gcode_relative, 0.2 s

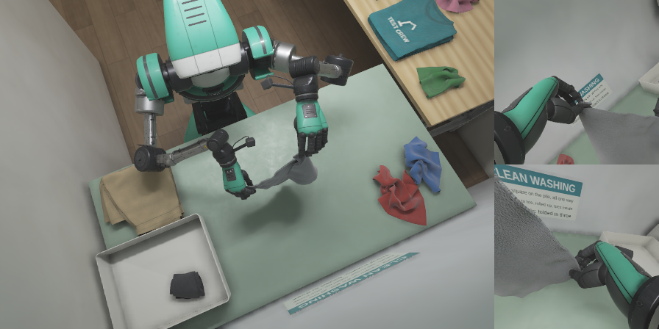R 580 21 194, 20 39 -90, 96 -27 9, 0, tips 19 42 123, 25 57 126, 3 58 126, -13 50 122, -28 52 109. L 572 178 431, 51 -10 -85, -84 16 -52, 0, tips 19 -45 121, 23 -59 126, 4 -52 124, -12 -51 122, -28 -53 109. Base. Camera 791 -33 1206, -28 6 -96, 29 96 -2

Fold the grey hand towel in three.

T1 G91 G1 X-8.9 Y-16.5 Z13.7 A-2.4 B0.0 C3.4 S0.0
T2 G91 G1 X-12.0 Y3.2 Z-3.8 A0.3 B1.1 C0.0 S0.0
